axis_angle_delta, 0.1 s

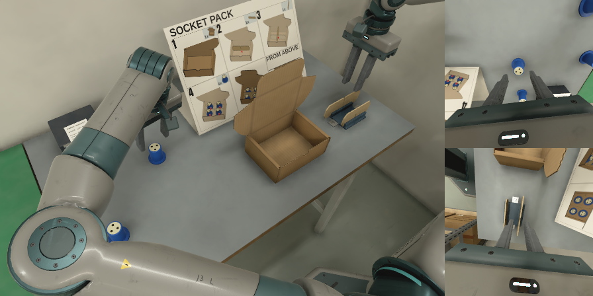R 512 -248 115, 0 0 -100, 100 1 0, 30. L 668 304 82, 26 3 -97, -12 99 0, 61. Base. Camera 136 455 694, 52 -36 -78, -56 -83 0

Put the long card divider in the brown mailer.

right position: 0.0 0.0 -1.7
left position: 0.0 0.0 0.0
base: 0.0 0.0 0.0
